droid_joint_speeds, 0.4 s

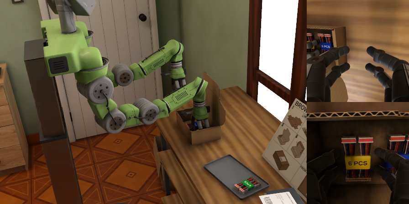R joints -18 15 53 32 43 -123 -28, 578 -38 799, 0 0 -100, 2 100 0, 60, tips 18 -38 146, 18 38 146, -18 38 146, -18 -38 146. L joints 5 4 80 28 73 -148 -31, 557 190 910, -1 -21 -98, 3 98 -21, 30, tips 19 23 146, 18 -23 147, -18 -23 147, -18 23 146. Torso joints 641. Base. Camera -29 -1564 1842, 21 86 -46, 96 -28 -8

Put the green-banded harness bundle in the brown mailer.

[0.01, -0.01, 0.05, -0.01, 0.03, -0.05, 0.03, 0.51, 0.000, 0.000, 0.000, 0.000, 0.000, 0.000, 0.000, 0.000, 0.000, 0.000, 0.000, 0.000, 0.00, 0.00, 0.00, 0.00, 0.00, 0.00, 0.00, 0.76, 0.000, 0.000, 0.000, 0.000, 0.000, 0.000, 0.000, 0.000, 0.000, 0.000, 0.000, 0.000, 0.000, 0.000, 0.000, 0.000]
